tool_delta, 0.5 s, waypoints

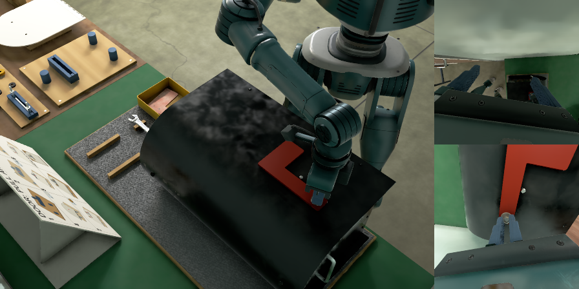R 204 820 557, 1 100 0, 40 0 91, 12. L 427 506 512, 27 94 -19, -87 15 -47, 110. Base. Camera 1106, 0 77 64, 100 0 0

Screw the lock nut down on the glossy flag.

R500499503500500498515 L500501500 B500500500
